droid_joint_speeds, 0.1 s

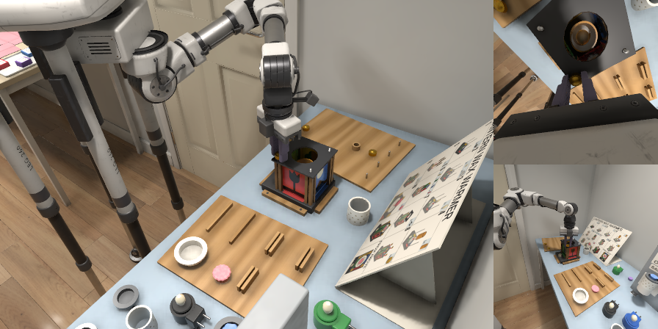R joints -43 107 82 127 71 86 -124, 585 -146 145, 0 0 -100, 65 -76 0, 22. Torso joints 592. Base. Camera 648 -860 754, -15 73 -66, 99 13 -8

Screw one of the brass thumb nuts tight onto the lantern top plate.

[0.05, -0.30, -0.15, -0.01, 0.15, 0.30, 1.90, 1.00, -0.004, 0.000, 0.000, 0.00]
